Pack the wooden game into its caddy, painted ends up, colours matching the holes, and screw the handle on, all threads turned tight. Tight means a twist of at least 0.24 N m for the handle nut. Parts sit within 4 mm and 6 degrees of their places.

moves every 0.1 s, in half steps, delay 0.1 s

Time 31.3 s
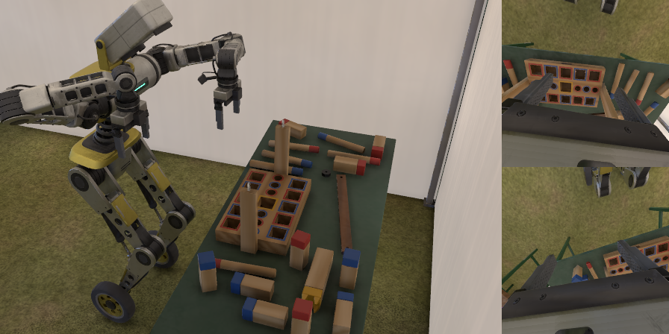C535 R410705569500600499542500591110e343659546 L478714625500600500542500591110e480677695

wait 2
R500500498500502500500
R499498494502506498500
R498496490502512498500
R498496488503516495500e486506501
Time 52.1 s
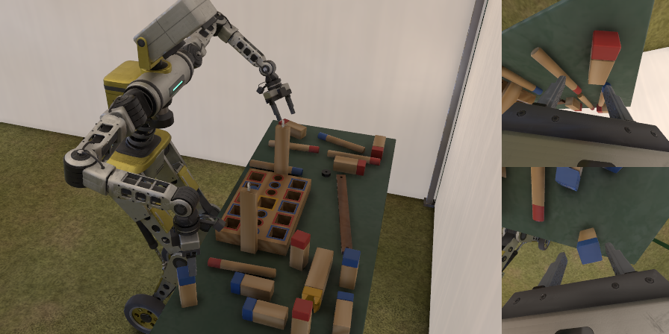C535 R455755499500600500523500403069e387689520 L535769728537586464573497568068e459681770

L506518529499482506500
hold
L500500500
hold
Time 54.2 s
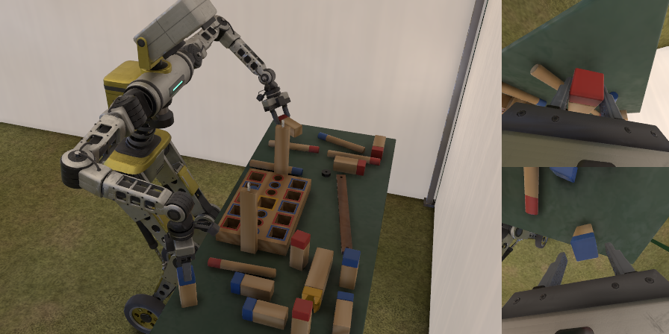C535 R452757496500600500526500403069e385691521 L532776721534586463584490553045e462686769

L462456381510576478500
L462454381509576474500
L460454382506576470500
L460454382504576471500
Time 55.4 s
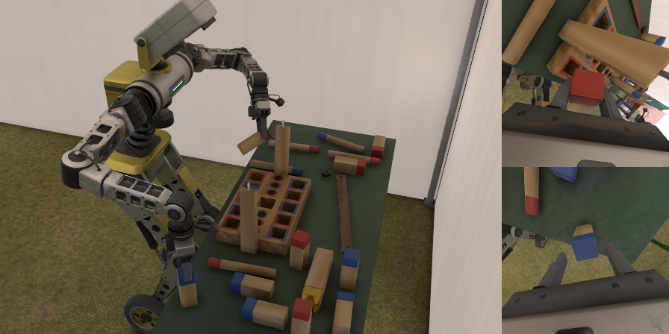C535 R452757496500600500526500403069e385691521 L505744639503575433505433426045e489716746

L460460382487568454500
L460472382484566452500
L460492380480566451500
L459510378478566449500
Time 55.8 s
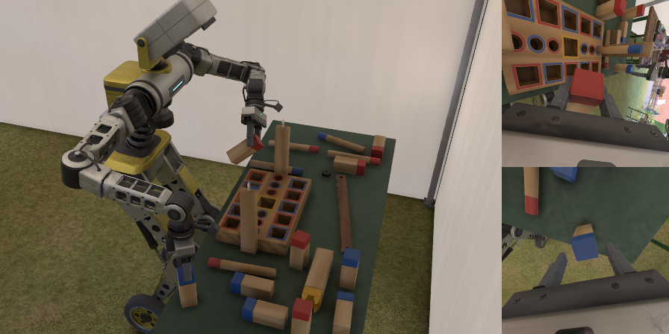C535 R452757496500600500526500403069e385691521 L498738616494569427452434442045e499720728

L460520380477562447500e517518401
L460520380475560446500
L460522380473560446500
L460522382471556447500
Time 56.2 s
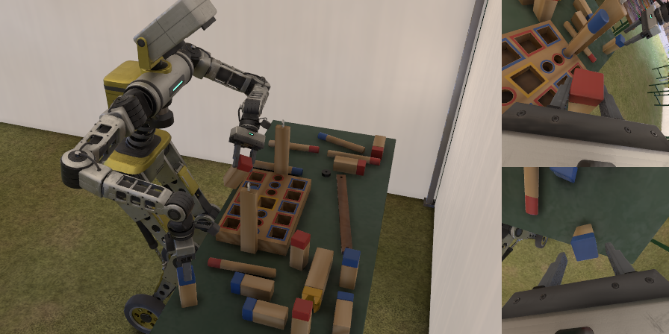C535 R452757496500600500526500403069e385690521 L488743589483560422410458487045e503724705

L464524391469550449500
L469526404472544453500
L479532437481528467500
L491536467489514484500
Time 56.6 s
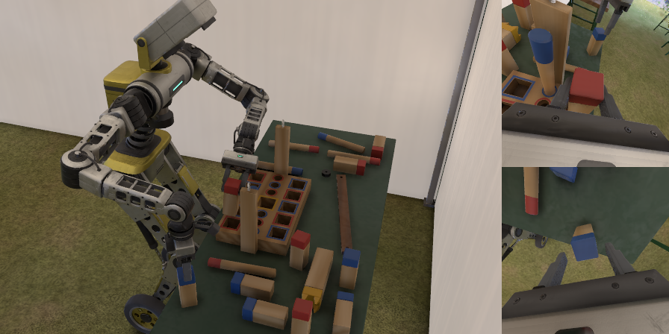C535 R452757496500600500526500403069e385691521 L480748566474552418404495527045e501726684

L500526488495506495500
hold
hold
hold
hold
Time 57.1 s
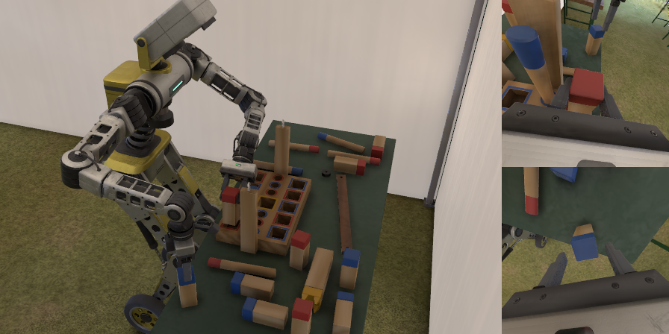C535 R452757496500600500526500403069e385691521 L480752563473550418405500531045e499728680

R500514500 L500506502
R500528500 L501512504502498500500
R500536500 L500518502
R500538500 L500524500
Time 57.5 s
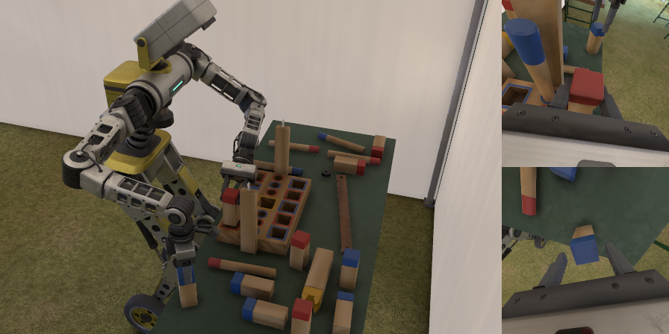C535 R452762496500600500526500403069e386690520 L480755564474551418405500530045e499729681

R498540500 L500534500
R500536500 L500540500
R500528500 L500536500
R500518500500500500463 L500528500500500498511
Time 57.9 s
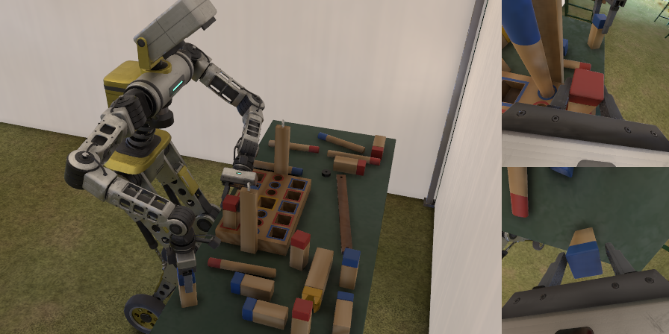C535 R452770496500600500526500403069e388691520 L480762564474551418405500530045e497731681

R500508500 L500514500
hold
L500502502
R502496500 L500498502
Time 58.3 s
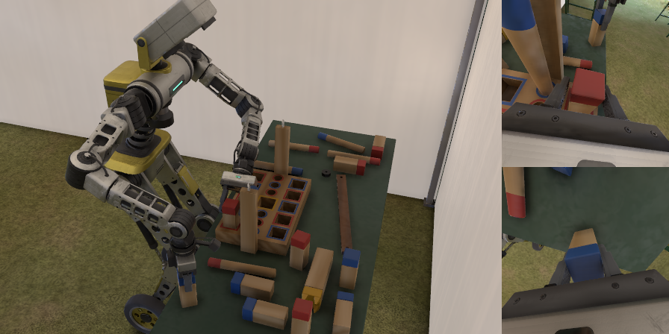C535 R452771496500600500526500403045e389691520 L480765564474551418405501530056e496733681

R508476500 L500474500
R522452500500502500500 L501448504
R557444499500508500500 L505432517
R592446500500514500500 L513426534
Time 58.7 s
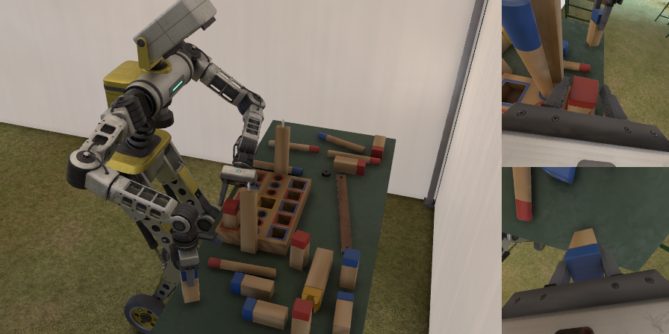C535 R458763496500600500523500403045e393689519 L480755565474551418405501530056e499729683

R612450508500516500500 L527434564e533466561
R620456517498518500500 L535444591500500502503e530468588
R622468531498520500500 L537448603
R619482543500522500500 L539448604500502500503
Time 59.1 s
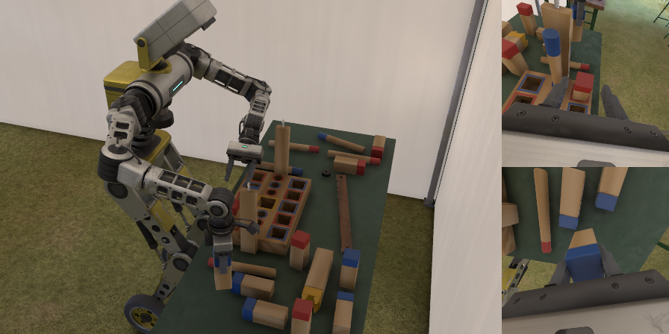C535 R481754499499600500511500401045e410685519 L486743580475551418404500530059e504724694

R610490560500524498500 L539448604
R603492577498524498500 L540450606498502500503
R588494593498524498500e576488534 L538450607
R574494605500524498500e566484534 L540450606500500502503
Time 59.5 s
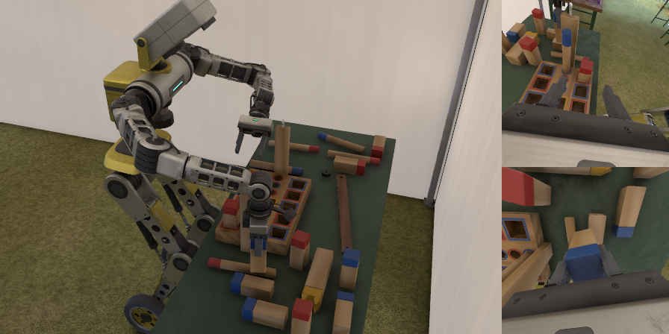C535 R504753514499600500493500400045e433683525 L495731604474551418405501530065e504717717

R556494615500522500500 L540450606
R542494620500520500500 L540452608
R532496618502518500500 L540454608
R520502608502518500500 L542454608
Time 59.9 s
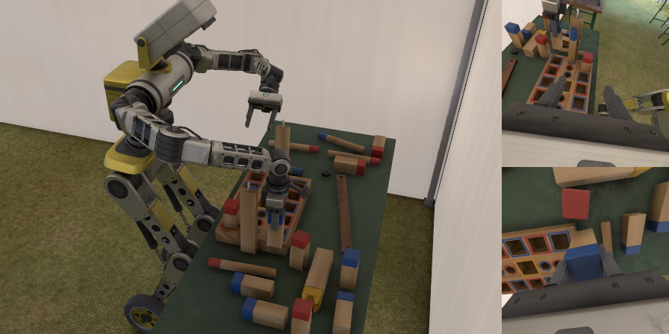C535 R516751540500600499477499403045e445680532 L504720628474551418405500530068e498710738

R509518578500512500500 L542456608
R505528544500506500500 L542456608500502500503
R502522518 L542454608
L542454608
